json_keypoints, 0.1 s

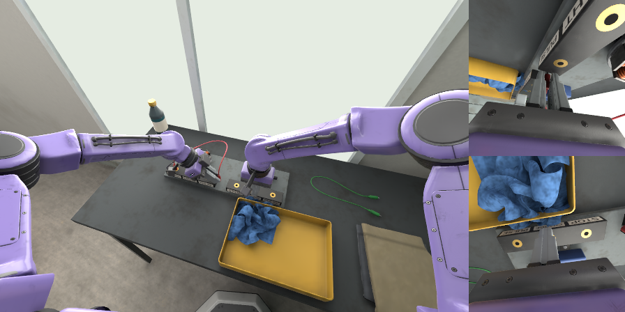R 478 -43 786, 1 0 -100, 22 98 0, 0. L 529 101 778, 3 -60 -80, 100 3 1, 11. Base. Camera 123 5 1373, 66 5 -75, 7 -100 0
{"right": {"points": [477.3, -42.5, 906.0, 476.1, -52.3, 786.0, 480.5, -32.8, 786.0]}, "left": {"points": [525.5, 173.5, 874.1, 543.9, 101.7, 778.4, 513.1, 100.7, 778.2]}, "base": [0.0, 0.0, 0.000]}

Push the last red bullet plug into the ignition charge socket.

{"right": {"points": [484.3, -43.6, 892.9, 483.4, -53.8, 772.9, 487.8, -34.3, 772.9]}, "left": {"points": [526.9, 172.9, 873.9, 538.7, 100.8, 778.2, 518.7, 100.3, 778.2]}, "base": [-0.3, 0.0, 0.000]}
